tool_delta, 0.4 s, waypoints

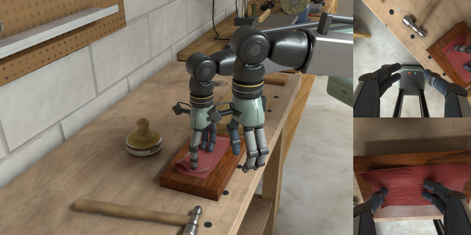R 42 562 851, 0 100 1, 43 -1 91, 72, tips 0 -60 146, 12 31 146, -12 28 146. L 119 454 662, -1 100 0, -34 0 94, 46, tips 0 32 146, 12 -31 147, -12 -31 147. Camera 615, -2 47 88, 100 5 0

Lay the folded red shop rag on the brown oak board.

R500500489500501500509t500493499i500501500m500502501 L500500500500500500501t500500500i500500500m500501500
